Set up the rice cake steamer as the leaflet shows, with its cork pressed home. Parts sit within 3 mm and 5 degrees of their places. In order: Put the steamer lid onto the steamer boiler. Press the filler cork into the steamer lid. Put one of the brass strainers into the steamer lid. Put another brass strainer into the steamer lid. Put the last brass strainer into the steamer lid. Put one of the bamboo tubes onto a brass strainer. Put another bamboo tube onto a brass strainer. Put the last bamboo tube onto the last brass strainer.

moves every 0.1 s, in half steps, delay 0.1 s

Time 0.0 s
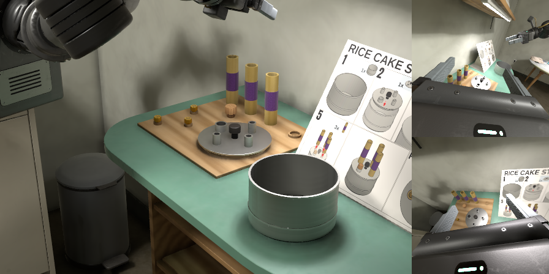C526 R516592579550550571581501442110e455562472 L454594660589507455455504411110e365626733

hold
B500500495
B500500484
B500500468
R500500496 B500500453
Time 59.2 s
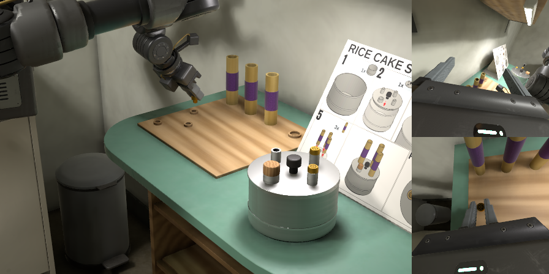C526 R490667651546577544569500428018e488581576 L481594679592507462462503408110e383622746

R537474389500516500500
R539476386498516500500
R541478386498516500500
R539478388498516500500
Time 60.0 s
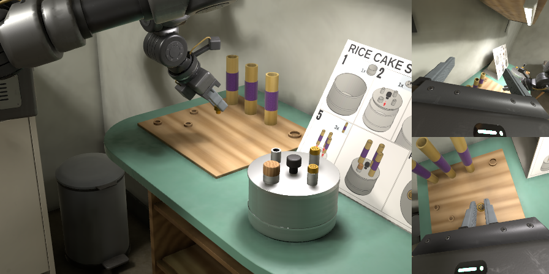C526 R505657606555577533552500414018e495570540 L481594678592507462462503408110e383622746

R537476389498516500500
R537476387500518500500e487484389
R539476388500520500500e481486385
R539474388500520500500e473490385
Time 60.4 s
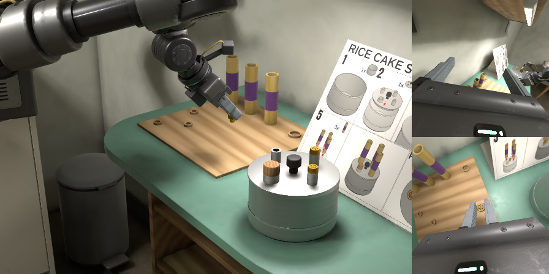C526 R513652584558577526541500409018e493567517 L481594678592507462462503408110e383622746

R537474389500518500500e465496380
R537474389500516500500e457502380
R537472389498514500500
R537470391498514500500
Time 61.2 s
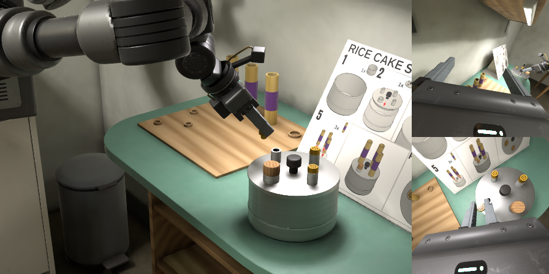C526 R525643545562577515523500403018e475571477 L481594678592507462462503408110e383622746

R504512488
R502508496
hold
hold
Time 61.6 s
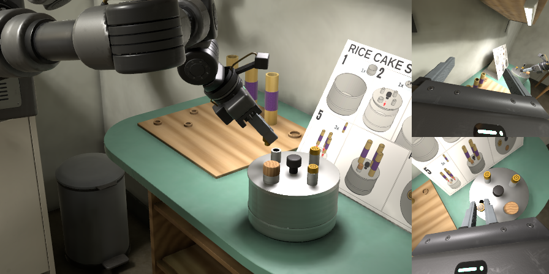C526 R526645543562577513521500402018e475572476 L481594678592507462462503408110e383622746

hold
hold
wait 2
R510502502
R520504505
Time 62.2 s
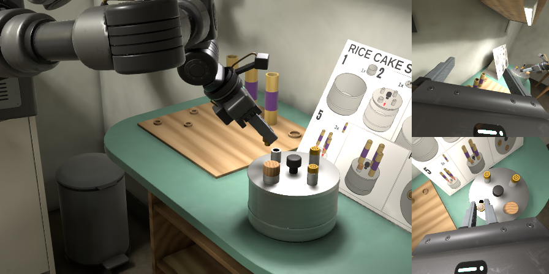C526 R527645543562577513521500402018e475572476 L481594678592507462462503408110e383622746

R524508505e508498510
R520512505
R510514502
R502516500
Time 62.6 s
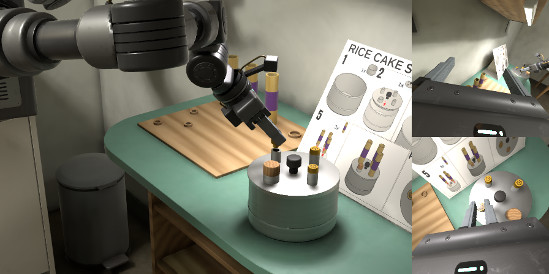C526 R531647544562577513521500402018e477573478 L481594678592507462462503408110e383622746

R500516498
R500516498
R500512500
hold
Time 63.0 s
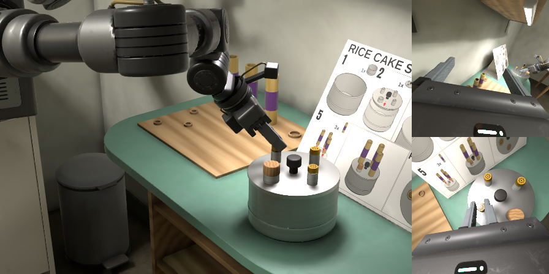C526 R531650544562577513521500402018e477575478 L481594678592507462462503408110e383622746

hold
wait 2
R500500500500500500514
hold
hold
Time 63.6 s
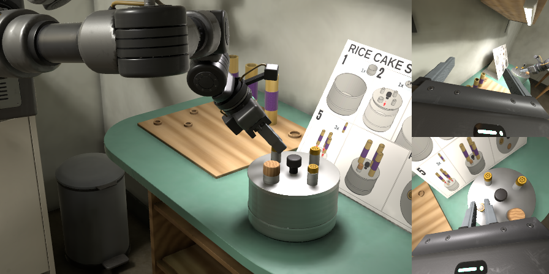C526 R531650544562577513521500402025e477575478 L481594678592507462462503408110e383622746

hold
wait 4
R500486500
R500470504500498500500
R497460526500494498500
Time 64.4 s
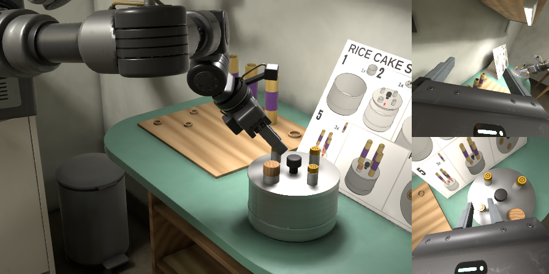C526 R531648544562577514521500402032e477573478 L481594678592507462462503408110e383622746

R494460554500490498524
R493480584500488498500
R492502608500488500500e550474596
R491518620500488500500e553480610
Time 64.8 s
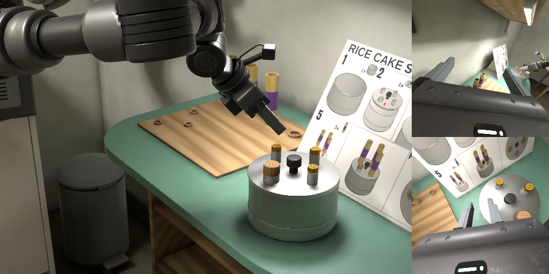C526 R529643556562576518528500404040e483568489 L481594678592507462462503408110e383622746

R491518622500488498500e549486614
R489518620500488498500e543498612
R489516620502488498500e535500612
R489516620502488498500
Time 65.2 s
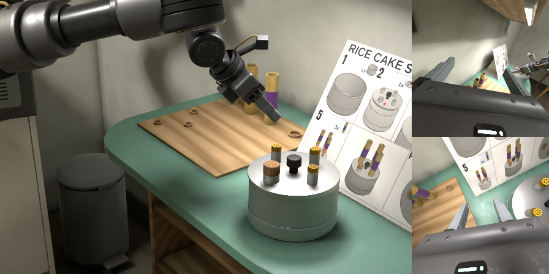C526 R528647580561576523535500406056e492567512 L481594678592507462462503408110e383622746

R489514620502488498500
R489514620500488498500
R489512618500488498500
R489512620500488498500e502510604
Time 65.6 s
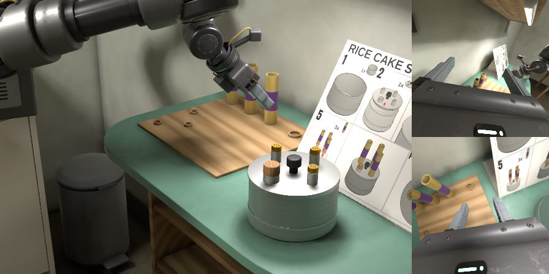C526 R526650604560575528543499410056e495569534 L481594678592507462462503408110e383622746

R489512618502488498500e496510602
R492512608502488498500e494516586
R496514592502490498500
R503516562502492500500
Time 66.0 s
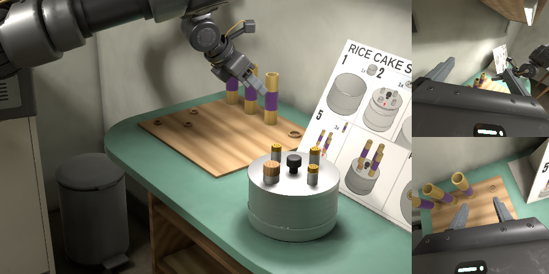C526 R524652627558575533550499413056e495572552 L481594679592507462462503408110e384622746

R509514536
R509508514
R504504506500498498500
hold
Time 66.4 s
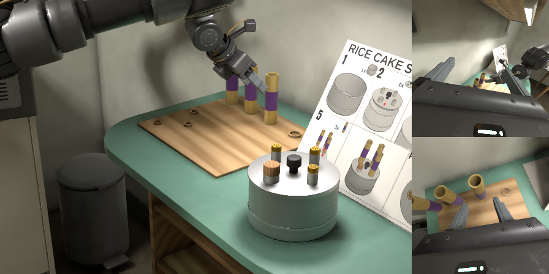C526 R526655634557574535552500415056e494575555 L481594678592507462462503408110e384622746

hold
R500500498
hold
hold
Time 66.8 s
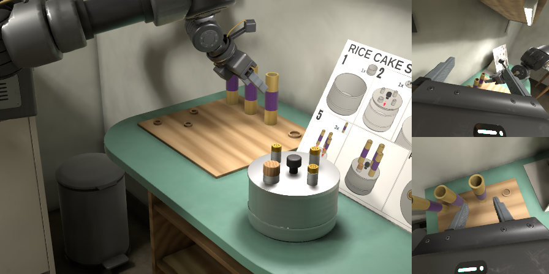C526 R525655634557574535553499415056e494575555 L481594678592507462462503408110e383622746

R506504502
R516508507
R525514513
R533516519
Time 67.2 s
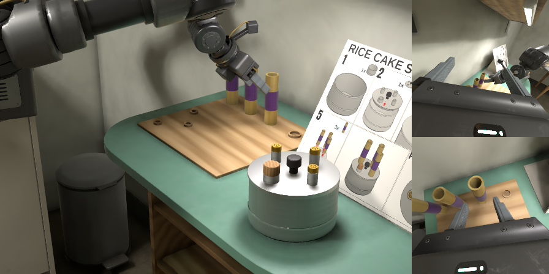C526 R528656635557574535553499415056e495576556 L481594678592507462462503408110e383622746

R535514521
R535508521
R527502517
R519500513
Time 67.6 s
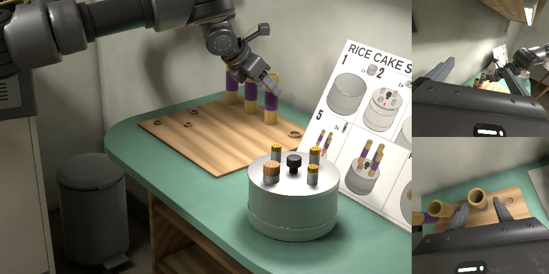C526 R535659640557574535553499415056e494580559 L481594678592507462462503408110e383622746

hold
R504500502
hold
R500498500500500500460
R500498498500500500460
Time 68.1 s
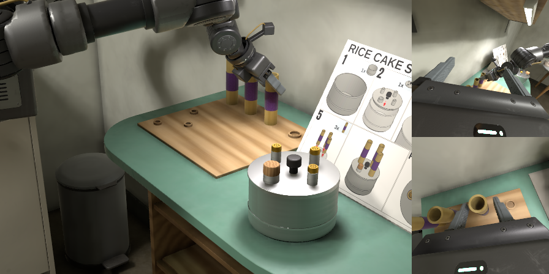C526 R536659640557574535553499415056e494580560 L481594678592507462462503408110e383622746

R500498500500500500460
hold
R500500500500500500460
R500500498500500500490
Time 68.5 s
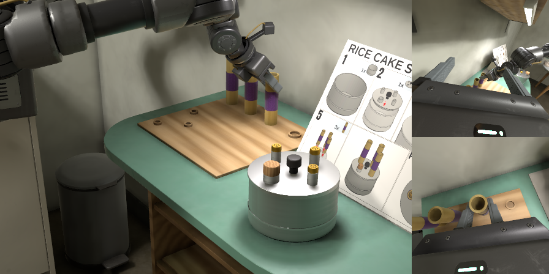C526 R536658640557574535553499415031e494580560 L481594678592507462462503408110e383622746

R500500498500500500490
R500500500500500500490
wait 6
R500488500
R500472498
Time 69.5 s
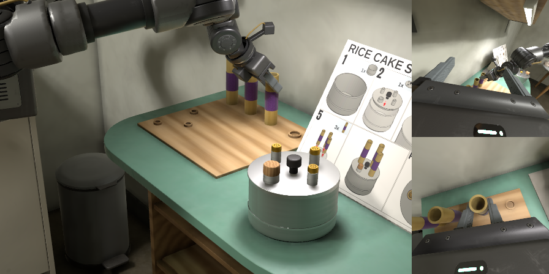C526 R536658640557574535553499415031e494580560 L481594678592507462462503408110e383622746

R500448492
R499432480500502500500e495448480
R500434448500506500500e498444456
R499448416500510500500
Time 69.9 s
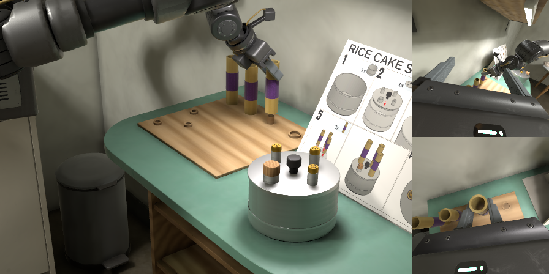C526 R536646636558574534551499414031e494571555 L481594679592507462462503408110e383622746

R502462394500514500500
R503466388500514502500
R503470388500514502500
R501470388500512500500e492470410
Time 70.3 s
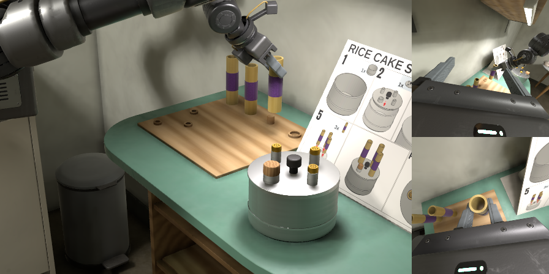C526 R537639615560574529543500410031e494565537 L481594678592507462462503408110e383622746

R501470386500514500500
R503468386500514500500
R507470386498514500500
R509470386498516500500
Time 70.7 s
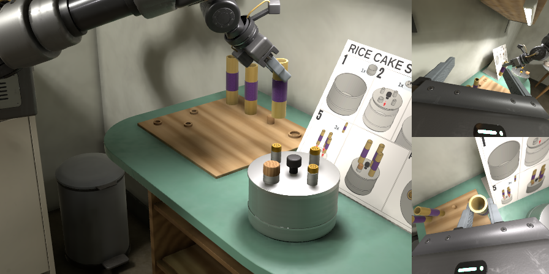C526 R537633592563574524535500406031e491560519 L481594678592507462462503408110e383622746

R511472386500516502500
R515472389500514502500e468492409
R519474389500512500500e464496408
R523474389498512500500
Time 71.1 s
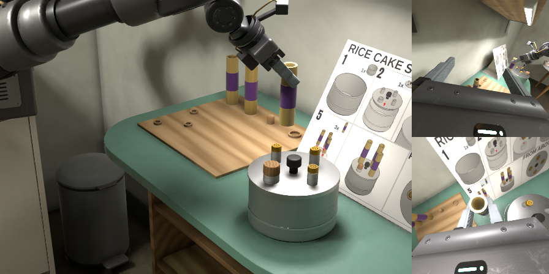C526 R540627570565574517526500403031e485559500 L481594678592507462462503408110e383622746

R529474391500512500500
R534476395500512500500
R534480403500512500500
R527486419500510500500
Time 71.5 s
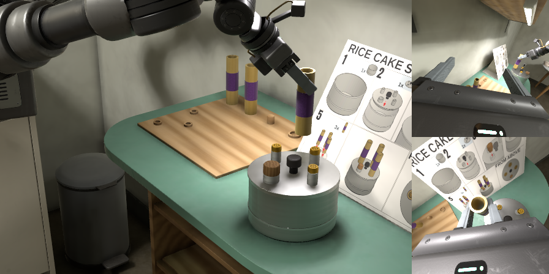C526 R546623549566574512518500402031e478562485 L481594678592507462462503408110e383622746

R518496445500508500500e481506471
R509506468498506500500
R505508486
R502504496500502498500
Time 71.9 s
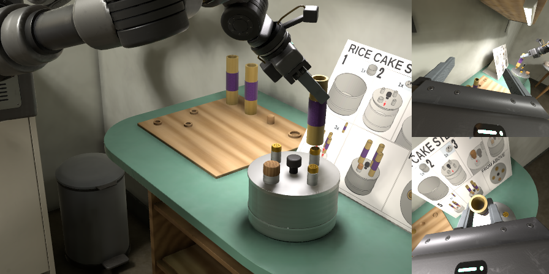C526 R549623540566575509514499401031e475563481 L481594678592507462462503408110e383622746

hold
hold
hold
hold
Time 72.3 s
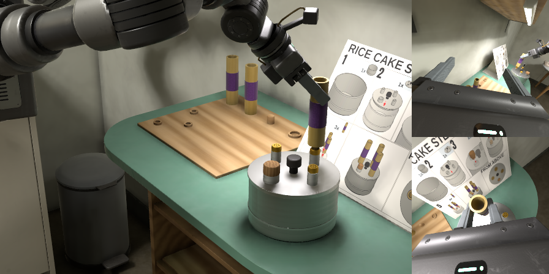C526 R549623540567574509513500401031e475563481 L481594678592507462462503408110e384622746

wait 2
R498506500
R496514498
R498520498
R500522500
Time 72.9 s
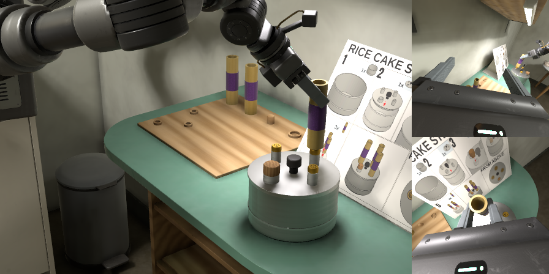C526 R548625540567574509513500401031e476565480 L481594678592507462462503408110e384622746

R500530500
R500536500
R498538500
R498532500
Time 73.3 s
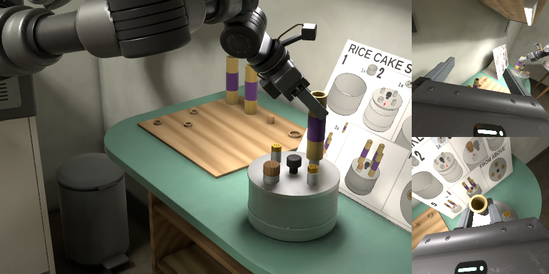C526 R548632540567574509513500401031e477568480 L481594678592507462462503408110e383622746

R500518500
R500506500
hold
hold
R500502500500500502515
